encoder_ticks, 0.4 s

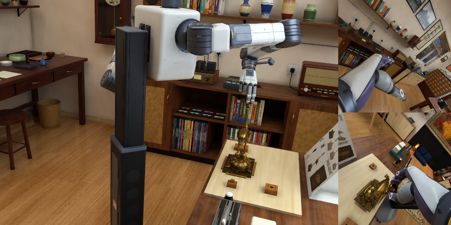R joints 96 14 -115 96 108 -102 -159, 426 -106 333, -2 -3 -100, -54 -84 4, 24, tips 15 27 124, 24 65 126, 6 66 125, -10 43 56, -22 42 51. L joints -29 12 86 131 102 -68 43, 265 492 533, 79 -59 -14, -60 -80 -4, 96, tips 15 12 123, 21 -106 124, 4 -106 125, -13 -107 122, -28 -104 102. Torso joints 885. Base. Camera -566 -1277 782, 42 84 -34, 90 -43 6
3143,2207,738,3141,3282,884,236,24,15,27,124,24,65,126,6,66,125,-10,43,56,-22,42,51,1716,2189,3025,3534,3212,1278,2538,96,15,12,123,21,-106,124,4,-106,125,-13,-107,122,-28,-104,102,885,0,0,2048

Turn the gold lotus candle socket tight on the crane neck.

3151,2238,742,3186,3269,904,250,9,15,37,121,23,60,124,6,61,123,-10,43,56,-21,42,51,1716,2189,3025,3533,3213,1278,2537,96,15,12,123,21,-106,124,4,-106,125,-13,-107,122,-28,-104,102,885,0,0,2048
